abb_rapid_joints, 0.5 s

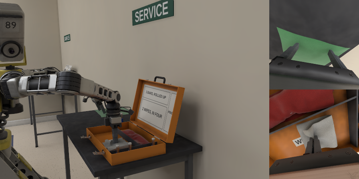R joints 101 54 -119 94 -89 73 48, 463 -321 26, -1 -9 -100, -15 -98 9, 3. L joints 90 46 -110 73 -96 52 -148, 605 321 22, 38 0 -93, 0 100 0, 101. Torso joints 356. Base. Camera 64 -1391 450, 42 89 -16, 90 -43 -3
T_ROB_R: MoveAbsJ [100.5,53.6,-119.2,93.9,-88.6,72.6,47.7], vmax, fine, tool0;
T_ROB_R: g_MoveTo 2.8;
T_ROB_L: MoveAbsJ [90.4,45.7,-109.8,72.6,-95.8,51.9,-148.2], vmax, fine, tool0;
T_ROB_L: g_MoveTo 100.8;
Set_torso [356.2];
Set_base [0.0,0.0,0.0];

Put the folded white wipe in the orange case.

T_ROB_R: MoveAbsJ [100.2,54.0,-118.5,93.9,-87.6,71.8,47.1], vmax, fine, tool0;
T_ROB_R: g_MoveTo 26.8;
Set_base [0.2,0.0,0.0];
